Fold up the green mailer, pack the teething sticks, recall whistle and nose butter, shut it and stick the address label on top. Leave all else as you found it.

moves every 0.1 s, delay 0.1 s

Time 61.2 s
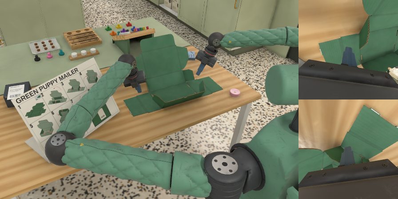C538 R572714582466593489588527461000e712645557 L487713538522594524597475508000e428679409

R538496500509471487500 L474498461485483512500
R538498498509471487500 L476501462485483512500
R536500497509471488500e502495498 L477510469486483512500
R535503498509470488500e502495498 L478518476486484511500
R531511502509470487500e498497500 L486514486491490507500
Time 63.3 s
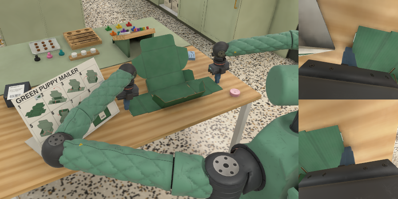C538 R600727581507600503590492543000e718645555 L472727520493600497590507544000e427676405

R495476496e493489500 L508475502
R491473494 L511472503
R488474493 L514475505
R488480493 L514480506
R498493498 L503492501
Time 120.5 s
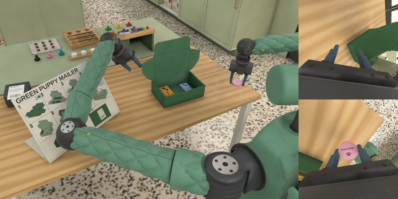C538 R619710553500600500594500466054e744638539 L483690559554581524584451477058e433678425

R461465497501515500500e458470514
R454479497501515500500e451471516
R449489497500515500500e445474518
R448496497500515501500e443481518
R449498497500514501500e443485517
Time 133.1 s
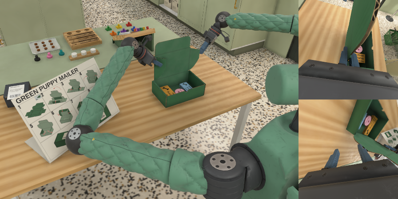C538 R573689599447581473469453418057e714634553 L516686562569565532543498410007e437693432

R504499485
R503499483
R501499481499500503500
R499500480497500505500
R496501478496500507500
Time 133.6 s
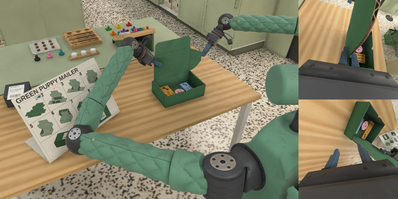C538 R575689591446580473470452418057e719635551 L515686561570565531542498409007e437693433

R492501478496500508500e502511503
R490502479496500508500e500512504
R488501482498498508500
R485499488506491511500
R482497493514483514500
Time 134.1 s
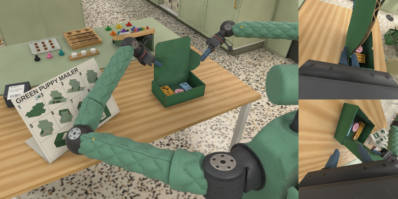C538 R571691581436570467478443421057e724640551 L515686561569565532543499410007e437693433

R481495496519478515500 L501498499500500499500
R481494497521478514500
R481492497523478513500e479513512
R481491496522479512492e480508510
R481491495521481511500e479509510
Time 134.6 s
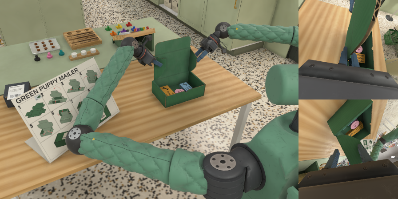C538 R562689579432564464522472407058e719649556 L516686562570565531543498410007e437693433

R481492494519483510481
R483495494511490506500
R485497494504496502486
R486497496
R487498498500501500490
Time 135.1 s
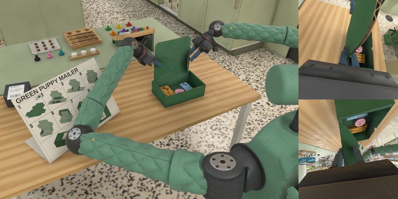C538 R553686577432564465547501412025e711651559 L516686561570565531542498409008e437693433

R489499501500501500487
R491499502500500500492
R495499501500500501488
hold
hold
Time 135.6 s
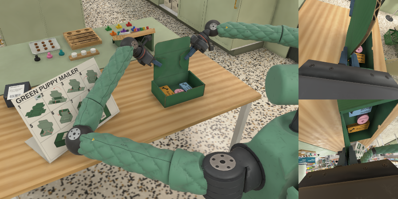C538 R548686578432565465547501412007e707651560 L515686561569565532543498410007e437693432

hold
R498499499500501500500
hold
hold
R499499498 L503499500
L503499500500500500519
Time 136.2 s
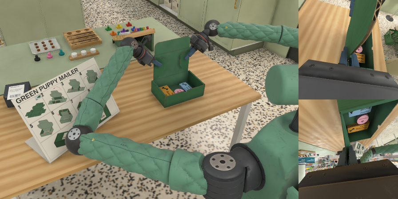C538 R548686578433565464548501412007e707651561 L515686561569565532543498410007e437693432

hold
hold
hold
L500498498500499500513
L500498491502498500500e498501495
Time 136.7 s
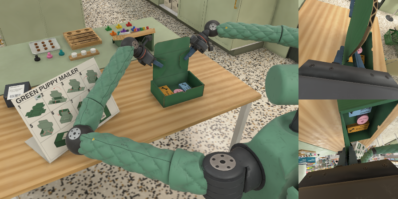C538 R548686578432565465547501412007e706651561 L516686562569565532543498410036e437693433

L498499484503498501520e494501485
L492499481502498501500
L486498482
L480499483
L476499484500500500493
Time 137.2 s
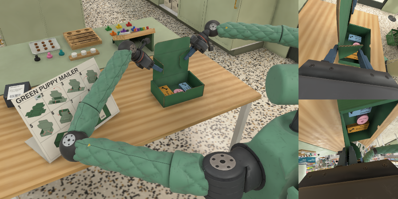C538 R548686578432565465547501411007e707651561 L511686554568564536546501411060e433693424

L467496488498501502500
L460491495496501505488e498489498
L465485515493501510500e506477525
L477479534490501514495e517469554
L491474544488502516500e525460568
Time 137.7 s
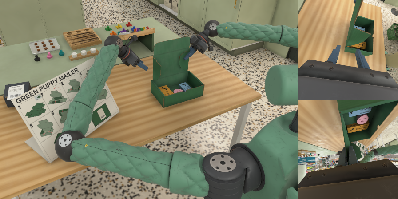C538 R548686578432565465546501411007e707651561 L494682555562573529544499410043e432688421

L501472541488501517494
L516467533488501517500
L531467523489501516500
L542471518489501516500
L547480516489501516500e542462551
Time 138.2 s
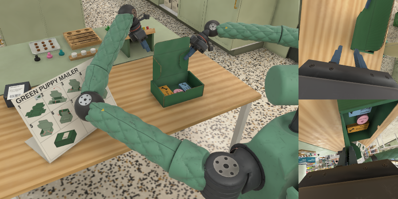C538 R548686578432564465547501412007e707651561 L500667572539592510543491410037e446666451

L549489515489501516500e544465547
L551494513489502516500e547458543
L551499512489502515500e551449537
L547497511490501514500e554446532
L529497506494500509500e538467521
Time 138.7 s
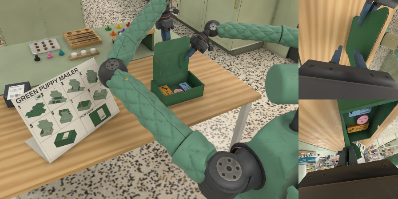C538 R548686578432564465546501411007e707651561 L526664581512599489544485411037e468642472

hold
hold
hold
L501499499
hold
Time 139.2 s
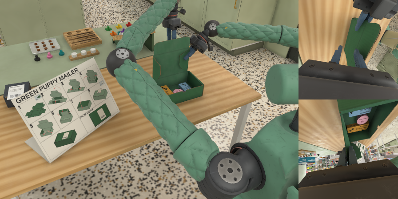C538 R547686578432564465547501412007e706651561 L530664582507599486545484412037e476633475

L503498499
L502498498
hold
hold
hold
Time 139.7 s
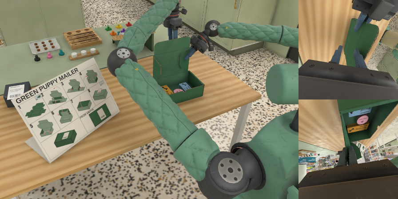C538 R548686578432564465546501411007e707651561 L532664582507599486545484412037e476633476

hold
L503498491500502500500
L505497484500503500500
L506497481
L507498482
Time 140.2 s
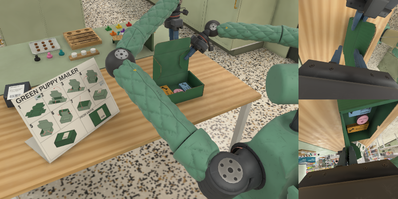C538 R548686578432564465547501412007e707651561 L533663578506599486543484411036e475633474

L507502483e496504498
L507505484e496505498
L506509485e496508500
L505513487e496511501
L503515490e497512503
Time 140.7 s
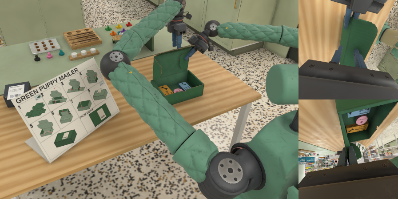C538 R548686577432565465548502412007e707651561 L537666571506599486543485411036e471633470

R499497501499502500519 L502516493e498513504
L500516497e500513506
R501497500499502500532 L499515499e501513506
R505498494499503500500 L499511500e502510506
R509499490500504500520
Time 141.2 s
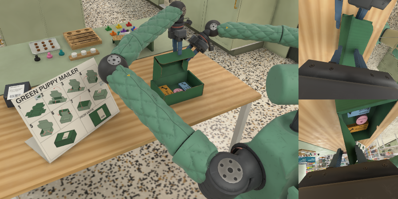C538 R548686578432564465546501411039e707651561 L537673569507599485543484411037e468637470

R515499493500504500500
R520498499e514504496
R525498504e517506495
R527499507500500500496e517507495 L499502499
R530501516499499499500e515510496 L500502497502500501500
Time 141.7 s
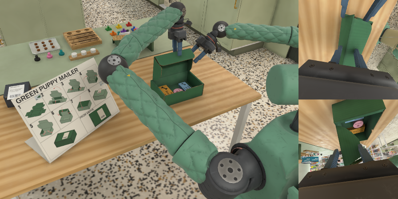C538 R559686577430564468542501409060e717650557 L537674569507599485543484411037e468637470

R529503525498499497494 L500502496505500502500
R513508532497500494500 L500502495506500502500
R494511537495500492500 L500502495505500502500
R480517536493499490500e447501520 L500502495505500503500
R475523530492499488496 L500502495506500503500
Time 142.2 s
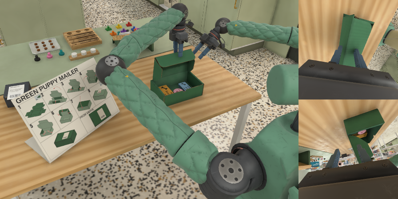C538 R565690593436568463543492410054e717653558 L538674567504600492543491410037e466636467

R472529516491499487500 L501502494506501503500
R471531502491499488500 L501501494505501502500
R467530491494499491500 L501501496
R463524484496499495500e454509509 L500500498502500501500
R460519479498500497500
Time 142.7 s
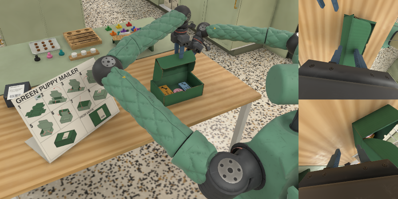C538 R550706598451573452541471414050e691655565 L539675565501600499542499409037e464635464

R460517477
R460516476
R462514477e465509503
R479508479
R498501483
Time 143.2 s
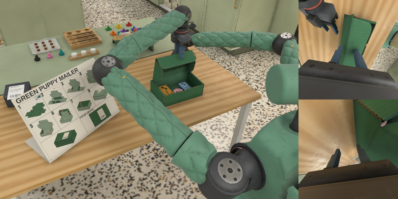C538 R530715586453573451541468414050e674657567 L539675565500600500542500409037e464635464

R506498487 L500501499
R505498490
R502498494 L499501499500500500500
hold
hold
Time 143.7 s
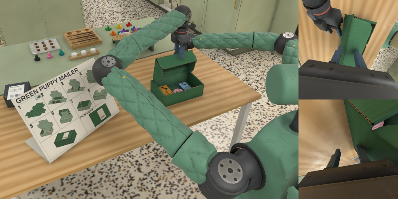C538 R531715581452573451541469414049e676656567 L539675565500600500543500410037e464635464

L503506491506499503500
L506511483511498505500
L509514479514498506500e489500487
L509517478514499507500e490499487
R500499498 L510520479514500507500
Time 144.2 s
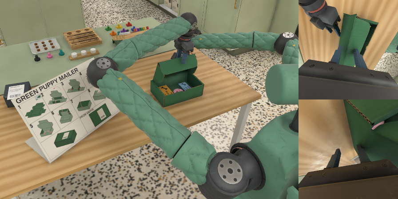C538 R531715581452573451541469414049e677656567 L542679559493599515544516412037e460634459

L509523480514500507500
R500499499500500500500 L507524484514500507500
L506524486513500507500
R500499498 L505524488513500507500
L504523491512500506500
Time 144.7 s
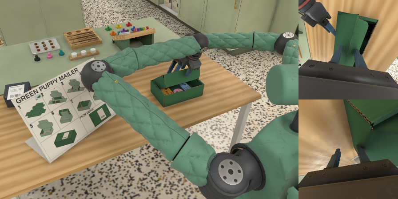C538 R531715581452573451540469414049e676657567 L547690549481591538540542419038e456634454

L503522493511500505500e499508503
L502520493510500505500
L502517494509500505500
L502515495507500504511
L502510494502500501500
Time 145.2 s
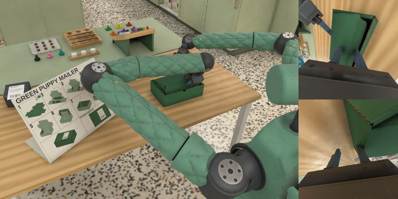C538 R531715581452573451540469414049e676657567 L549701545474581553536559428037e456636454

L503505493495500497519
L503505492490500495500
L504508492488500494500
L503510493488500494500
L502511495488500494500e500511505
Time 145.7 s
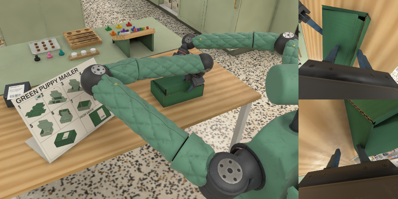C538 R531715581452573451541469414050e676657567 L550705542479588542539547421057e455639455

L501510497490500495500
L501510497494500497500
L500510498
L500509499
L500505499
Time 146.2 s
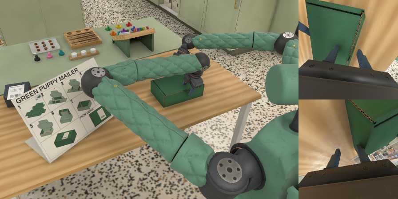C538 R531715581452573451541469414050e677656567 L551711541485594531541535416056e455642456

hold
hold
R499478506501500500500 L499479499
R502458513502499498500e490483497 L497458499501500499500
R519456514507498494500e497472495 L492445499506502499500
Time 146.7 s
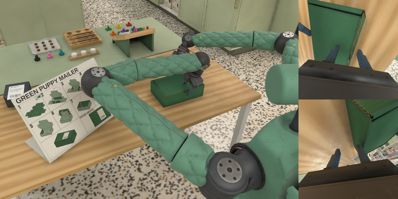C538 R531710583452573451541469414050e676656567 L550706541484594531541535416056e454642456

R539469511512498490483e513468492 L487446499510504499491
R551480510515497488500e521469490 L483447501513505499500
R555487510515497487472e522472490 L481450502515505499483e482495467
R557490511515497486500e522474489 L479450502516506498500e481498464
R557489510515497486484e522475488 L480449502516506498491
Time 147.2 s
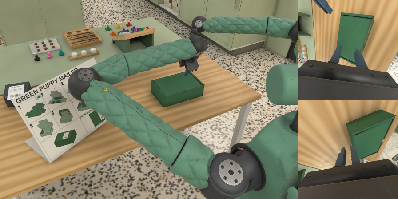C538 R554697590470590468540482410017e687637561 L543679541490585552536552422039e448634441

R557488509515496486500e522477487 L480449501515505499500
R557488510516496486500e522478486 L481449501515505499500
R559487510516497485500e523480485 L480447501516506499500
R555488509515497486500e521484487 L481451500515506498500
R534492505509498491500e509491493 L488469499510503499500
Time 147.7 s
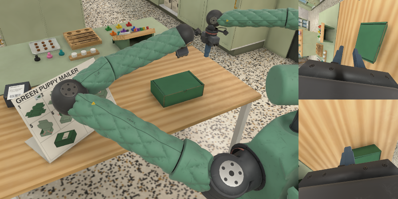C538 R584691595494600494543497410000e704624552 L532652542498567574530571436030e440633422

R512497502503499496500
hold
hold
hold
hold
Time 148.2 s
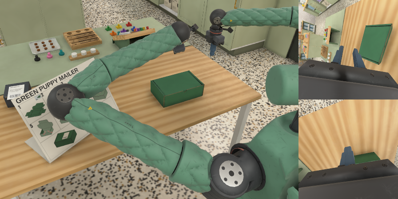C538 R590690597500600500544500410000e707621550 L530647543500563578529574440030e438634417

R501497497 L500497497
R501498497 L499498497
R500498498
hold
hold
hold
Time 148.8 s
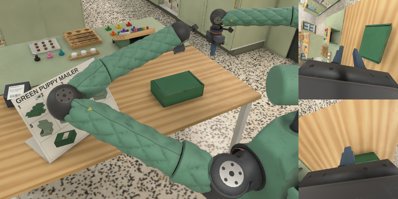C538 R590690596500600500544500410000e708620550 L530647542500563578529574440030e438634416

B500504500
L500498499 B499515500
B497529499
B496541499
B495551500
